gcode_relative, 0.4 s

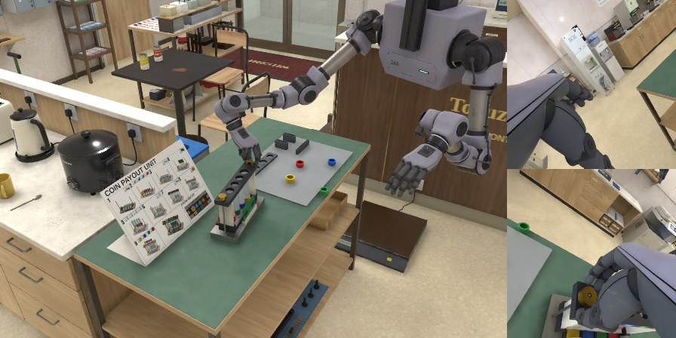R 561 -323 204, 0 0 -100, -17 98 0, 38, tips 15 21 125, 23 73 125, 5 73 125, -11 40 66, -27 38 59. L 471 293 367, 34 -3 -94, -94 -3 -33, 96, tips 15 12 123, 26 -105 124, 5 -106 125, -16 -106 122, -40 -102 103. Base. Camera 1446 896 1116, -50 -68 -53, -79 61 -3

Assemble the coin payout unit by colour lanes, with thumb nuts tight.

T1 G91 G1 X0.7 Y0.8 Z-0.7 A0.0 B0.0 C-0.7 S27.8
T1 M100 (thumb) 0.0 6.0 0.0
T1 M100 (index) -0.1 -3.3 0.0
T1 M100 (middle) 0.0 -3.2 0.1
